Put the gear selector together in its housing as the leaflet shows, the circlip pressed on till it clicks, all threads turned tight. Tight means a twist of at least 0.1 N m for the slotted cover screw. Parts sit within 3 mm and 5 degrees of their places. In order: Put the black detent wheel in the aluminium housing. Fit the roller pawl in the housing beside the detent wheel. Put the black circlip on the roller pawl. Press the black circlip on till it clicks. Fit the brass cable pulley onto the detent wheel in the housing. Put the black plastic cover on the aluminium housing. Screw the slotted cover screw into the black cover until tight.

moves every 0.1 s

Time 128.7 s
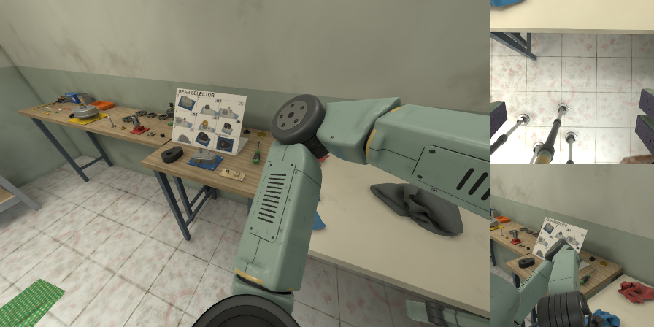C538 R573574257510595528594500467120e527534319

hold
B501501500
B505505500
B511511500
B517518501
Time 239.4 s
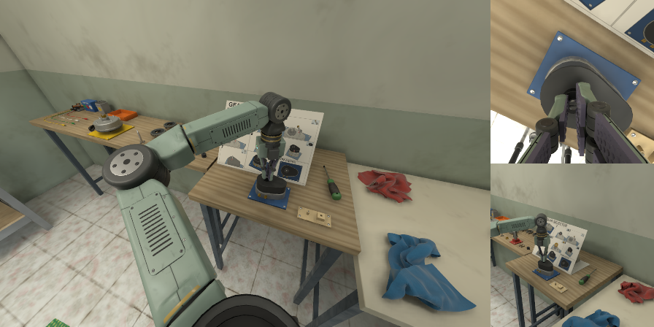C538 R519600361500600500600500505007e445556313

R500500501500561500500e500502501
R500500501500562500500e500497499
R500500501500562500500
R500500501500562500500e501498500
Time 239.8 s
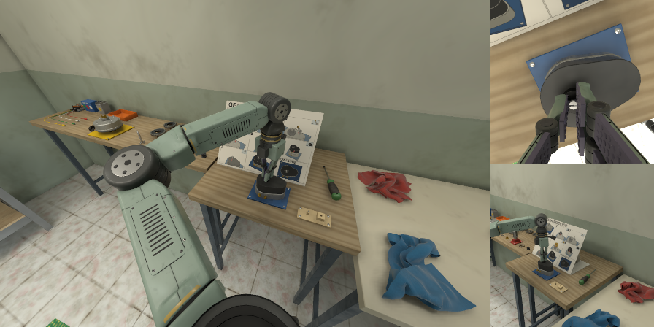C538 R519600362500600500567500425007e445557313

R501500501500563500500e501498500
R501500501500563500500
R501500501500561500500e501498500
R501500500500561500500
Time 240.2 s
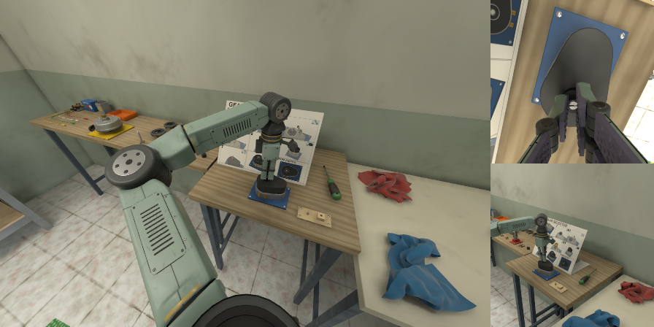C538 R520600362500600500483500401007e445557314

R500500500500563500500e500496499
R500500500500563500500e500497499
R500500500500561500500
R500500500500562500500e500498499
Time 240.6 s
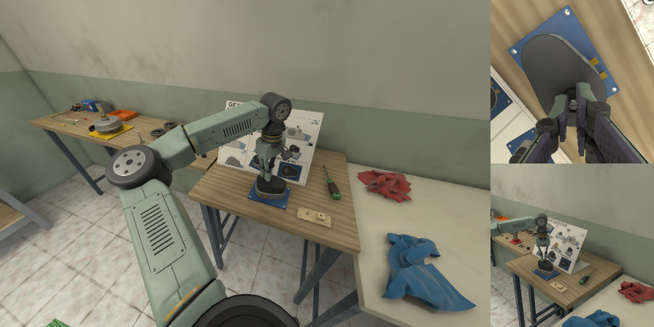C538 R520600362500600500412500452007e445557314

R500500500500563500500
R500500500500562500500e500497499
R500500500500561500500e500497499
R500500500500563500500
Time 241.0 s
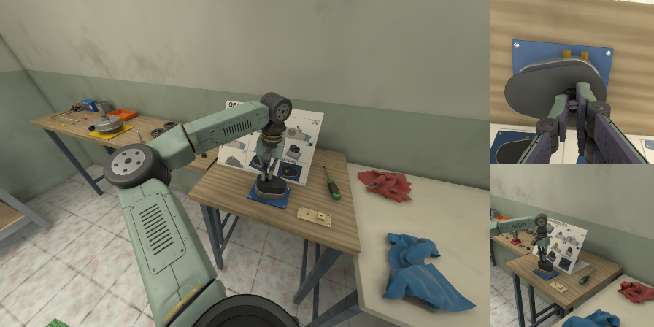C538 R520600361500600500407500537007e445556313

R500500500500559500500
R500500500500539500500
hold
hold
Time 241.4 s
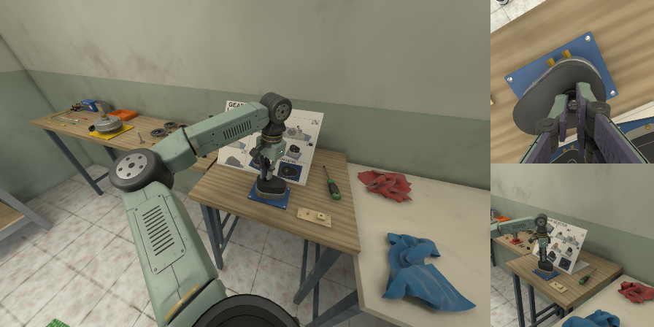C538 R520600361500600500433500574007e445560314

hold
R500500500500500500509
hold
hold
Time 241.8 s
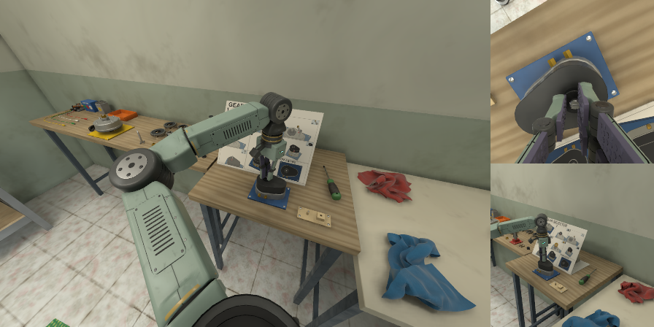C538 R520600361500600500433500575015e445559315

hold
hold
hold
R500501501500487500500
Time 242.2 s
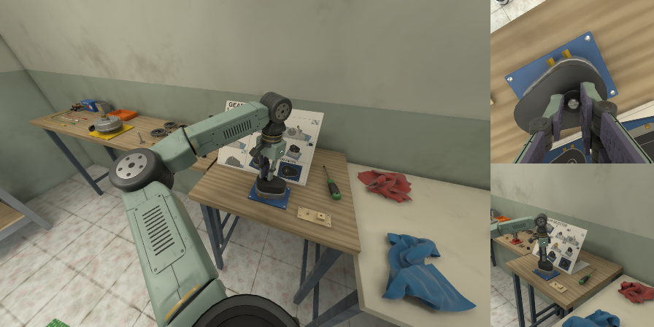C538 R520600361500600500432500574016e445559314

R500500501500465500500e500487496
R500500500500447500500
R500500500500442500500
R500500500500441500500
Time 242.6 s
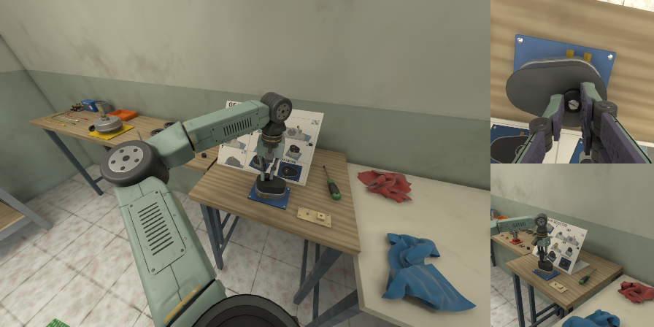C538 R520600362500600500400500508016e445554313

R500500501500442500500
R500500501500441500500
R500500501500440500500
R499500501500440500500e500495497
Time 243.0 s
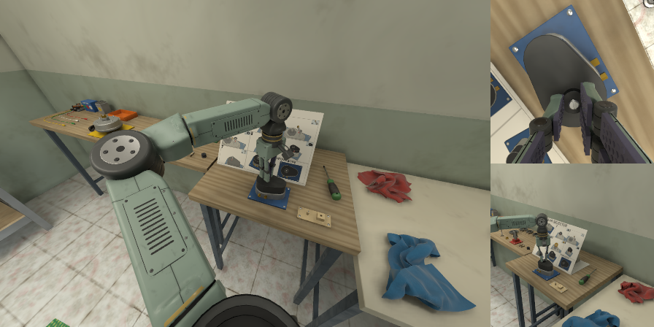C538 R520600362500600500429500430016e446547310

R499500501500440499500
R499500500500442499500e498504500
R499500500500440500500e499501500
R500500500500442500500e499505502
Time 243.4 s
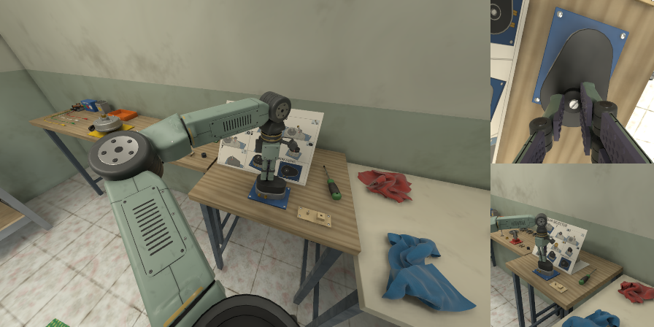C538 R519600362500600500506500400016e446547310

R500500500500440500500
R500500499500442500500e499502500
R499499499500440500500e500500500
R499500500500441500500e499502500
